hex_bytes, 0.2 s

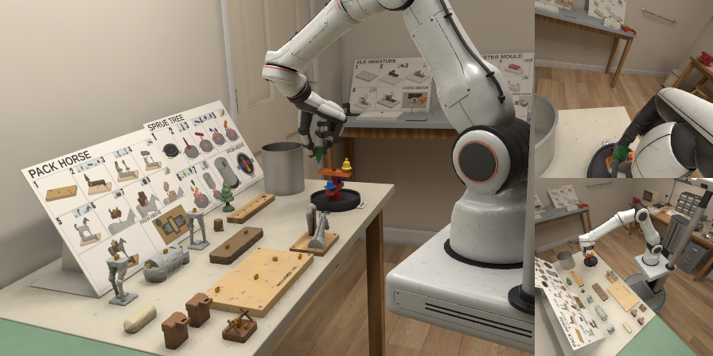R 114 362 1522, -9 97 22, 90 -2 44, 7, tips 22 48 176, 22 87 178, 10 64 89, -14 60 80, -31 60 72. Base. Camera 1341, -2 27 96, 100 8 0

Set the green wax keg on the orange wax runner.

7DE86D8717DE7FC83FFFF800800800800800800800800800800800800800800800800800800
